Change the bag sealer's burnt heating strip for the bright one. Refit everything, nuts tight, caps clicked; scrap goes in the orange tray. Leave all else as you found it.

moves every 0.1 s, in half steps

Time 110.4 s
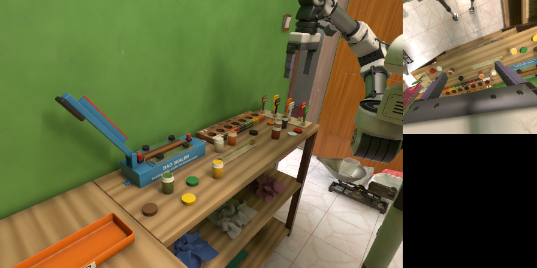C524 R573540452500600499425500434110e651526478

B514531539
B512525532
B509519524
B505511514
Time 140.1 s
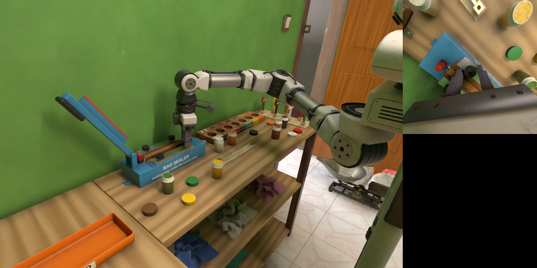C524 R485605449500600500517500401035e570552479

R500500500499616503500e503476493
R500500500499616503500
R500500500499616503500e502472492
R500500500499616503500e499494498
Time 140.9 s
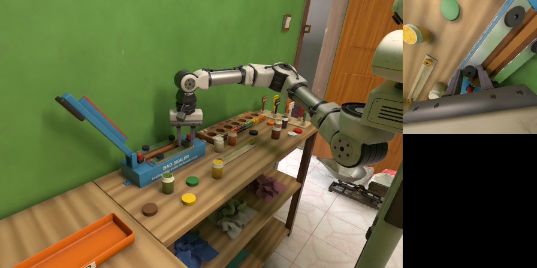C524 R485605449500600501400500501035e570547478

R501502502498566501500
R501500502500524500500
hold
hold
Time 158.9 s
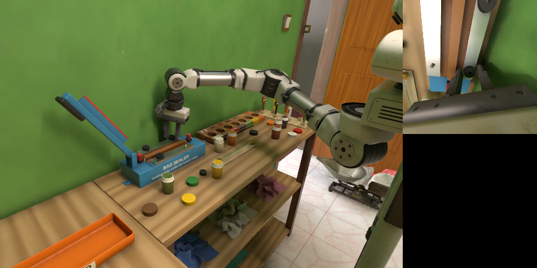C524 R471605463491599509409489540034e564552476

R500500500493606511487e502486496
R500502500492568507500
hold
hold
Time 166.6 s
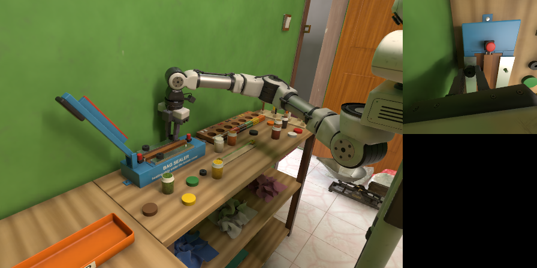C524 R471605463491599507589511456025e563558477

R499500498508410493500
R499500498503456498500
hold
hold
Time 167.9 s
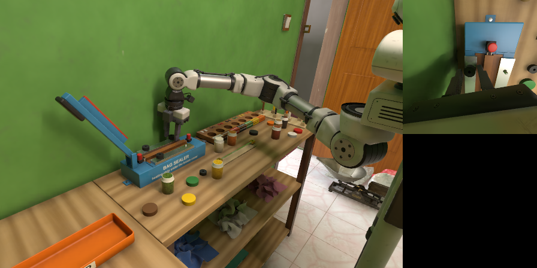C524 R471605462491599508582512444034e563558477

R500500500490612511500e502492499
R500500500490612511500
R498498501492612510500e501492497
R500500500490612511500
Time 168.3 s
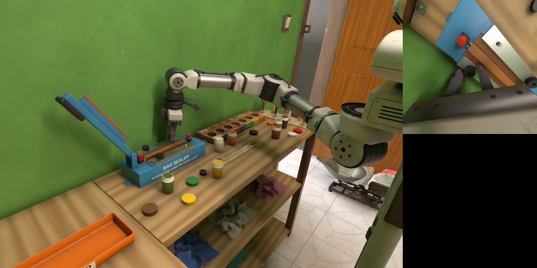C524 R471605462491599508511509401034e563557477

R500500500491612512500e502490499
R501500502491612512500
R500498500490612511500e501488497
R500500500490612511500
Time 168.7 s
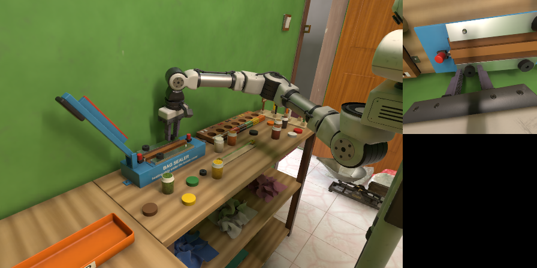C524 R471605462491599508433500426034e564555477

R500500500490612511500e501490497
R500500500491612512500
R500500500491612512500e501488497
R500500500490612511500
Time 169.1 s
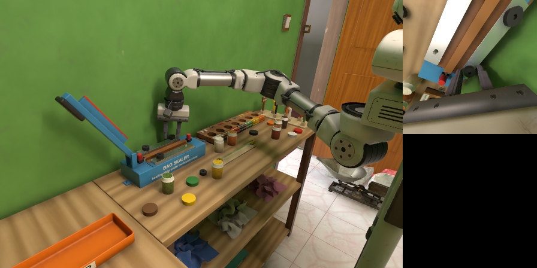C524 R471605462491599509400491502034e564553476

R500500500490612511500e502488496
R500500500491604512487
R500500500495566508500
R500500500497524502500
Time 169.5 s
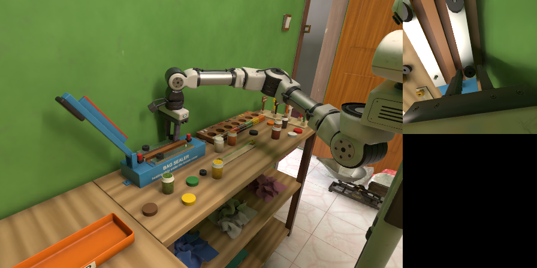C524 R471605463491599509426487566034e564551476

hold
hold
hold
R500500500502492499496
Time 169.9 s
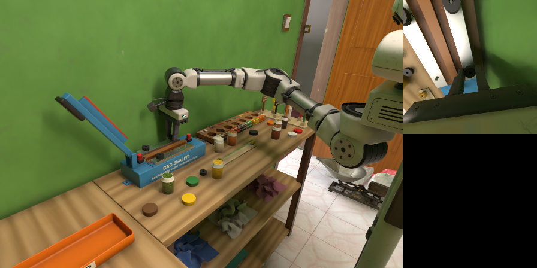C524 R471605462492599508427488567025e564551476

R500500500504454495500e499496498
R500500500508412493500
R500500500510392489500
R498500501510390489500e499510503
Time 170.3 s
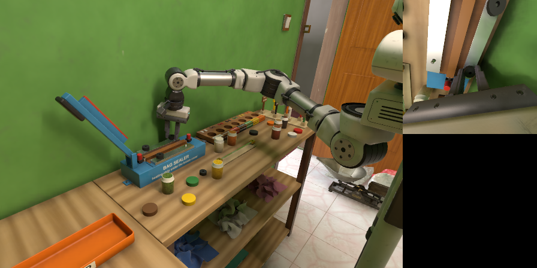C524 R471605462491599509401490508024e564553476

R498500501510390489500
R498500501510390489500e498506501
R498500501510388489500
R498500501510388489500e498506501
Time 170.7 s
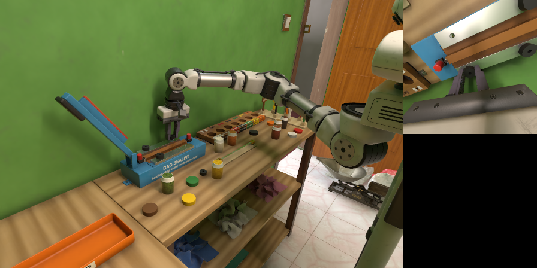C524 R471605462491599508427499431024e564555477

R498500501510390489500
R498498501512390488500
R498498501512388488500e497504499
R499500498510388489500
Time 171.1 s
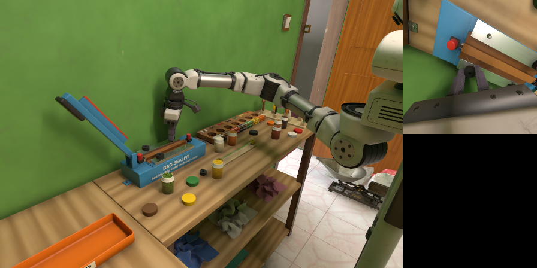C524 R471605463491599507503508400025e564556477

R499500498510390489500e497502499
R499498498512388488500
R499496498513386490500e497502499
R500494500510384489500
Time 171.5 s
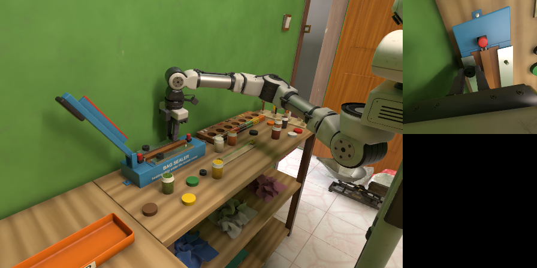C524 R471605462491599508577512437024e563558477

R500492500510382489500e497500499
R500494500510390489500e499496498
R500496500506432494500
hold
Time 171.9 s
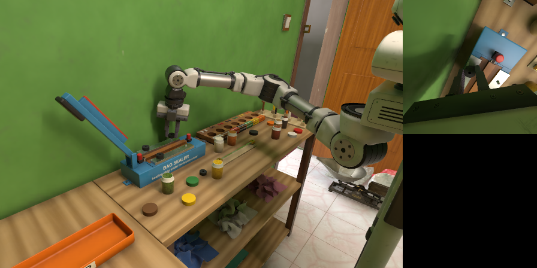C524 R471603462491599508599510496024e563558477

hold
R500500500500500500500
hold
R502496499500502500500
R507480491498514501500
R514464480497530502500
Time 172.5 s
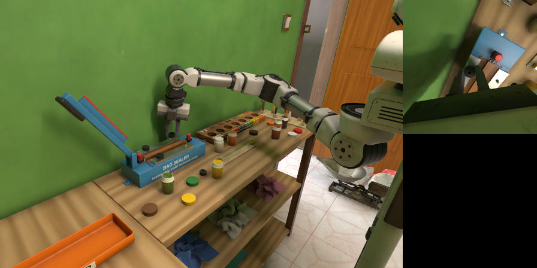C524 R471602462491599507599510491024e563557477

R533466457494562501500e514474501
R551478437490592503500e524472504
R557488428489606504500e527476507
R560496425489608504500e526476505
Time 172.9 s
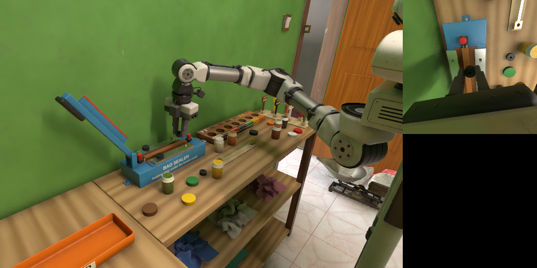C524 R481596450493600506576510436024e568551478

R560500425490608503500e524472502
R561502424489610502500e523470500
R561502424489610502500e521466497
R560502425491610501500e518460491
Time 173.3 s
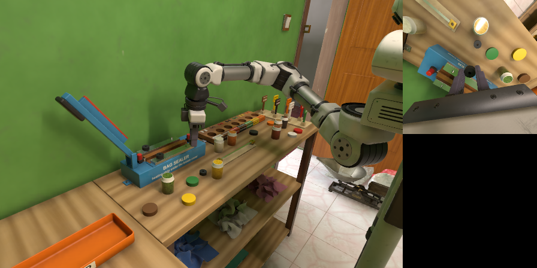C524 R494596433496600504504504400024e573544478

R560512425493612500500e516456488
R560528425493612500500e514456485
R553554436495598499500e501494497
R538582454496576500500e480556517
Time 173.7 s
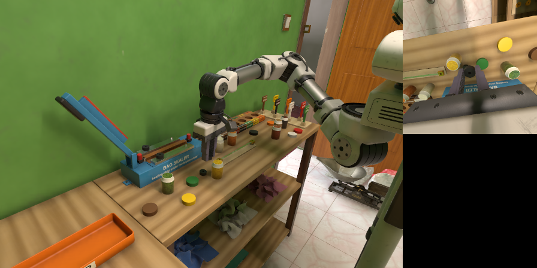C524 R506602418499600502431501427024e575538475

R521592473496548500500e474578523
R507584489497526499500
R502564496
R500542500
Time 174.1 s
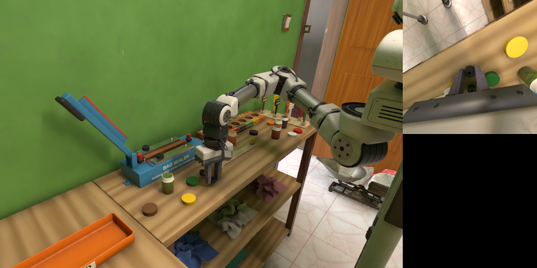C524 R509620414500600500416500446024e570550479

R501520502
R500506500500502500500
hold
R500502500500500500500
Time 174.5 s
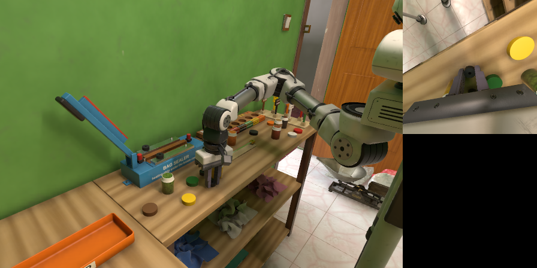C524 R509622414500600500415500447024e570552479

R500502500500500500510
hold
hold
hold
hold
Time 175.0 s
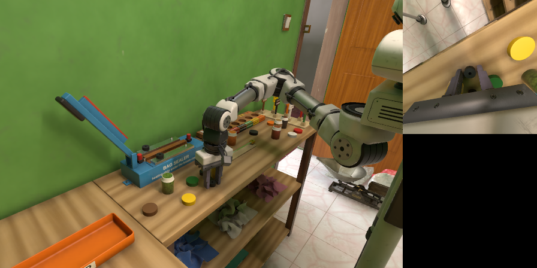C524 R509623414500600500415500447034e570552479

R500486500
R498468501500502500500
R498444501500512500500
R500422500500526500500e510478497
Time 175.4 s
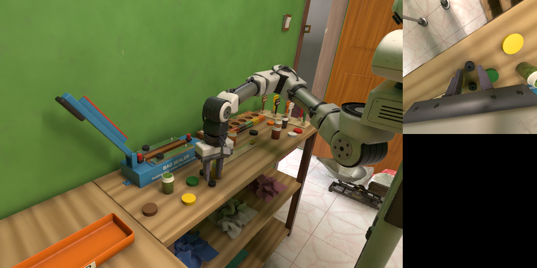C524 R509614414500600500412500452034e571549479

R500406500501538502500e509476495
R500400500501542502500e508470490
R479416508501544502500e492486491
R444448524501546502500e474498488
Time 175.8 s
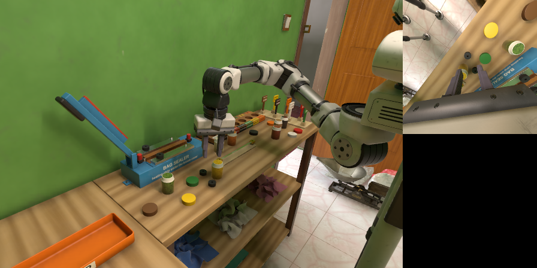C524 R506595415499600501402499482034e572544477

R418478535502546503500e465492481
R408494541503546505500e462490476
R405498543504544507500e459494474
R401500545504544507500e455496471
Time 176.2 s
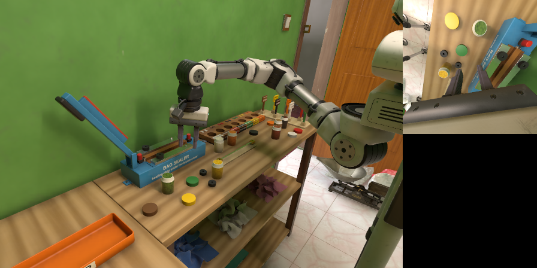C524 R486593424497600504401497517034e564543472

R400500544502544508500e454498469
R400500544503542510500e450502467
R401500545503542510500e448506464
R403502544502544508500e445510458
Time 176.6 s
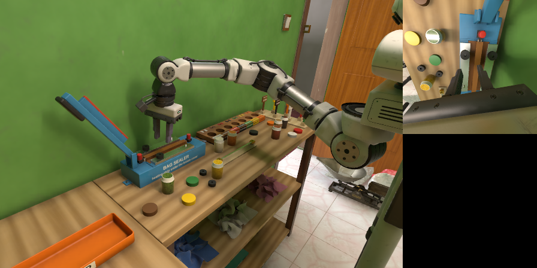C524 R464593434494600506412492548034e552543465

R410512540501544509500e449516461
R423526535501544509500e453522465
R449538524501536506500e469524479
R476548510500524504500e485522495
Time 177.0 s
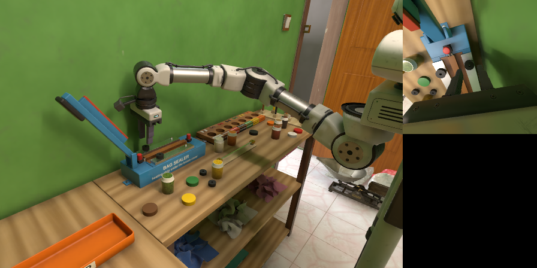C524 R451599440492599508430489571034e542548458

R494544501500512504500
R500538500501504502481
R500524500
hold
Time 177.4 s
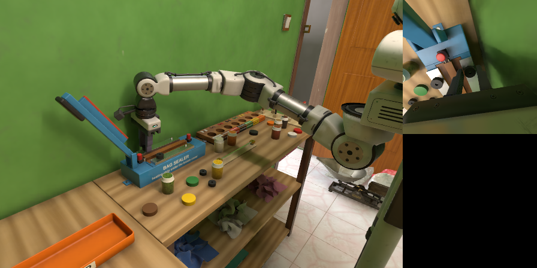C524 R450606440492599509433488573026e542551459

hold
hold
hold
R500500500504452495500
R500500500508404490500e502506503
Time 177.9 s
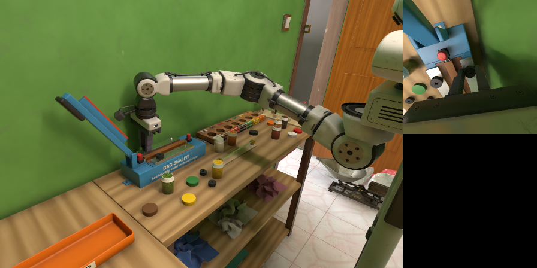C524 R450606440492599509424488563026e542552459

R498500501510386489500
R498500501510384489500e502506503
R498502501510384489500
R498502501512384488500e498506501
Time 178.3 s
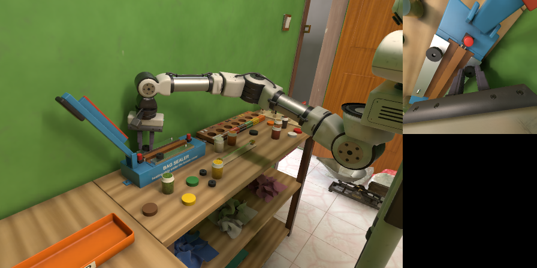C524 R451605440491599508402492482025e542553460

R497502502512386488500
R497500502512386488500e497504499
R497500502512384488500
R498500501512384488500e497504499
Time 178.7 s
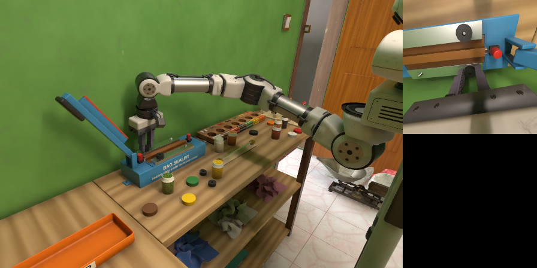C524 R451606440491599508450502414025e542555461

R497498499512384488500
R497498499514384489500e495500496
R497498499514384489500
R497498499514384492500e500500500
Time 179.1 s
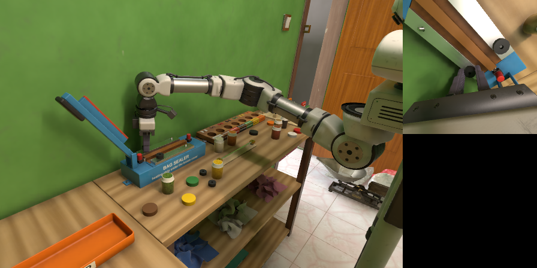C524 R451606441492599507534509406025e542557460

R497500499512384493500
R496500498512384493500e500500500
R498500497513384490500
R499500498511392491500
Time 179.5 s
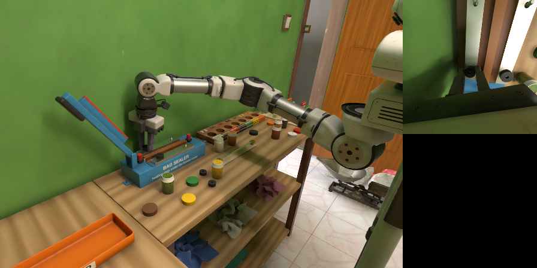C524 R451606441491599508594511466025e542557460

R499500498506434494500
R499500498502476499500e500496500
hold
hold
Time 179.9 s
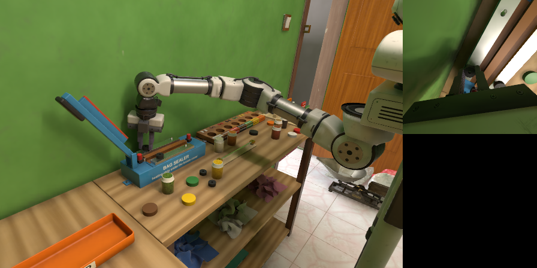C524 R451605441491599508599509496024e542557461

R499500498500500500510
hold
hold
hold
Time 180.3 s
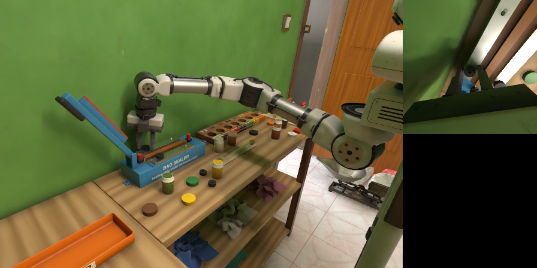C524 R450605440491599508600509496034e541557460

R500500500498508501500
R501500502496548505500
R501502502492592510500e501496502
R500502500491610512500
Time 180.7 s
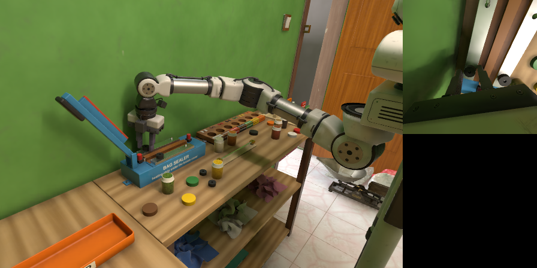C524 R451606440491599508592511461034e542557461

R500500500490614511500e502492499
R500500500488616512500
R498498501489616513500e503494501
R500500500490614511500
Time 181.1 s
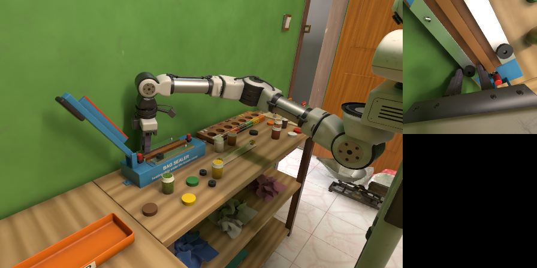C524 R450606440490599508529511405034e542556461

R500500500490614511500e501492497
R500502500490614511500
R501500502490614511500e501492497
R500500500489616513500
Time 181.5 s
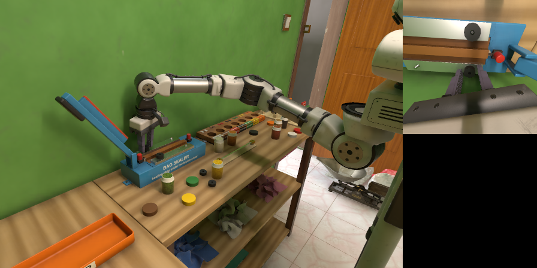C524 R451606440491599508446502416034e542555460

R500498500489616513500e503492501
R500500500490614511500
R500500500490614511500e500492496
R500502500491614512500
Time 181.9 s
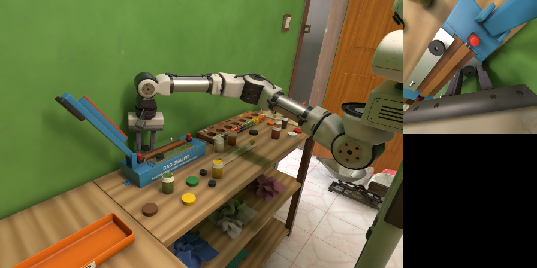C524 R450606440491599509401492487034e542553460

R500500500491614512500e501490497
R500500500488614512500
R500500500490608511487e503490498
R500502500495568508500
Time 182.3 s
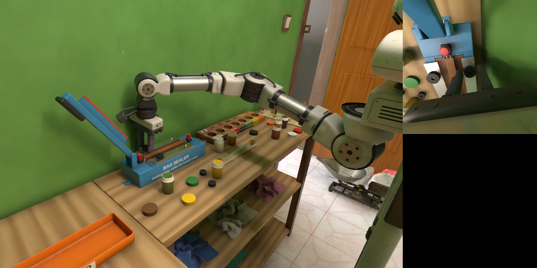C524 R451606440492599508426488566034e542552459

hold
hold
R500500500500500500500
hold
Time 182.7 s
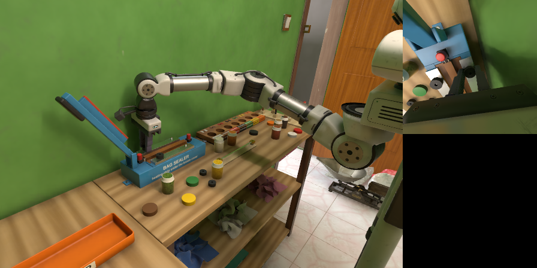C524 R450606440491599509433487573025e542551459

R500500500500492500500
R500498500504452495500
R500498500508410490500e498506501
R500498500509390488500
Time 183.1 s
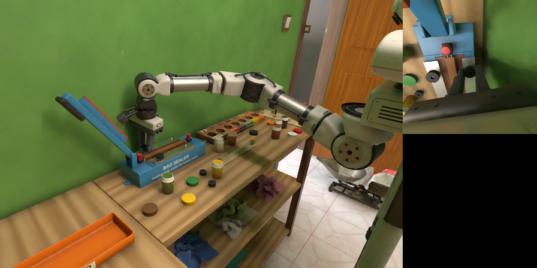C524 R450606440491599509412488545025e542552459

R500498500509386488500e498506501
R500500500510384489500
R500500500510384489500e502504503
R498500501512386488500
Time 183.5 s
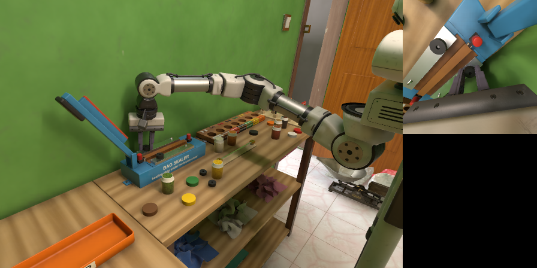C524 R451606440491599508408494461024e542554460

R498500501512386488500
R498500501510384489500e499508503
R500500500511384487500
R500500500512386488500e496500498
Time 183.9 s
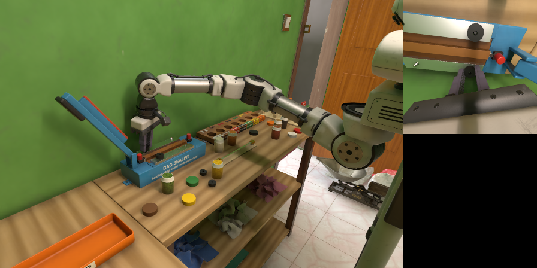C524 R451606440490599508470504405024e542556461

R499500498512386488500
R499500498512384488500e496502498
R499500498512384488500
R499500498512386488500e499504498
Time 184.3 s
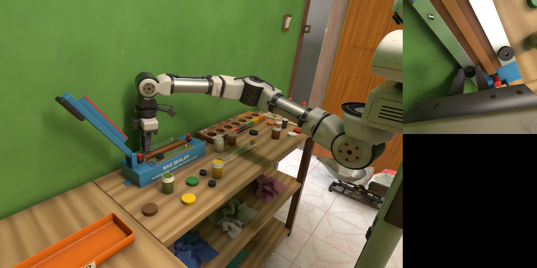C524 R451606440491599507554511416025e542557461

R499500498512386488500
R499500498511384491500e501502502
R499500498509392492500
R499500498506432494500
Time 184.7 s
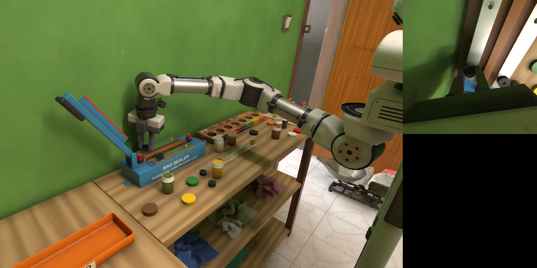C524 R451606440491599507598510485025e542558461

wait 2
R499500498500500500500
hold
R499500498500500500510
hold
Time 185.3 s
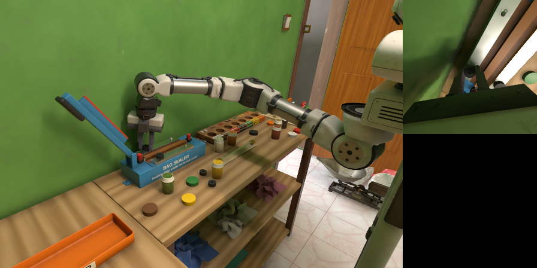C524 R451606440491599508600509496024e541558461

hold
hold
R500500500499510503500
R501500502496548505500e503494501
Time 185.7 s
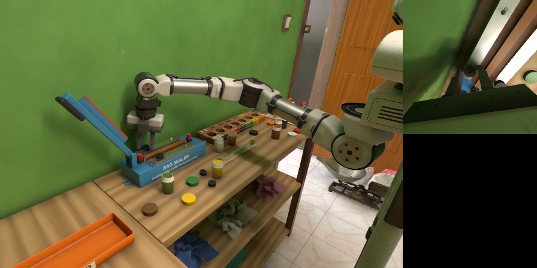C524 R450606440491599508599510494034e542558461

R501500502492590510500
R500500500490612511500e503496501
R500500500490616511500
R500500500490614511500e502494499
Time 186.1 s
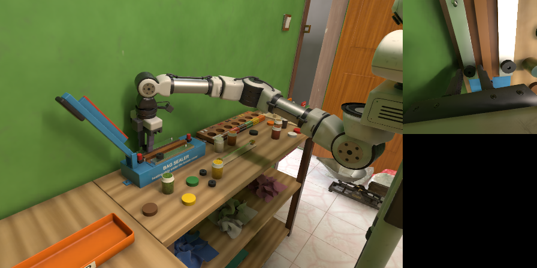C524 R450606440491599508566512426034e542557461

R500500500490614511500
R500500500491614512500e502490499
R500500500491614512500
R501500502488616512500e502492499
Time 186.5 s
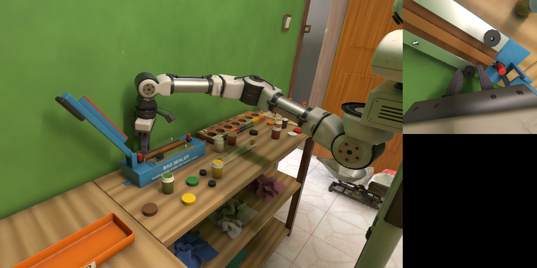C524 R451606440491599509487508401034e542555460

R498500501488616512500
R498500501490614511500e500490496
R500500500491614512500
R502500499491616512500
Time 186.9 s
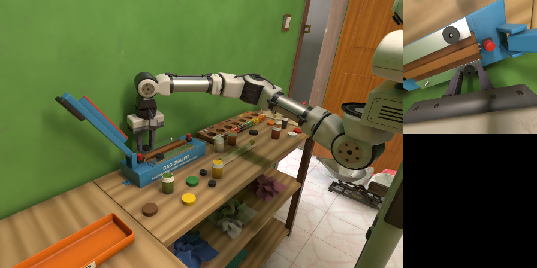C524 R450606441491599509416497447034e542554460

R500500500488614512500e502494499
R500500500488614512500
R500500500491614512500e501490497
R500500500491614512500
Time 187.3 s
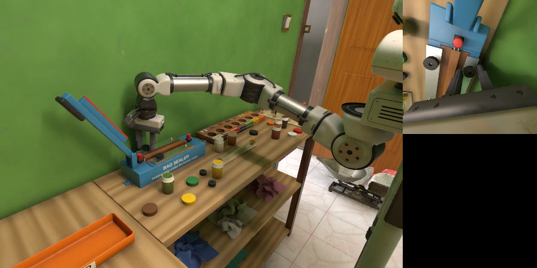C524 R450606440491599509405489530034e542553459

R500498500490608511487e501492497
R500500500492568507500
hold
hold
